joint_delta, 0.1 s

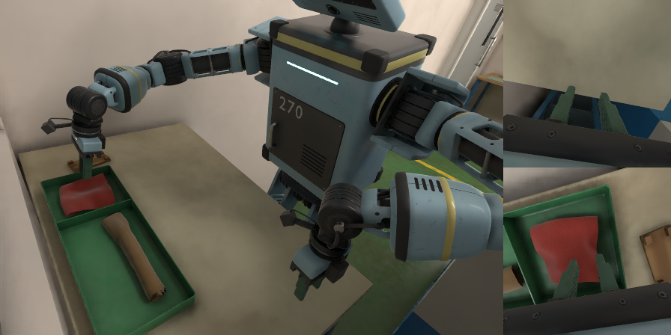R joints 79 39 -77 67 71 -75 28, 593 -326 922, 18 1 -98, 0 -100 -1, 28. L joints 113 65 -123 125 83 -70 -31, 344 311 962, 1 0 -100, -100 1 -1, 38. Torso joints 511. Base. Camera 711 464 1465, -58 -59 -55, -77 62 15

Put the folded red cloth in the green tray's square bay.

R529549490605516463555503 B500500500
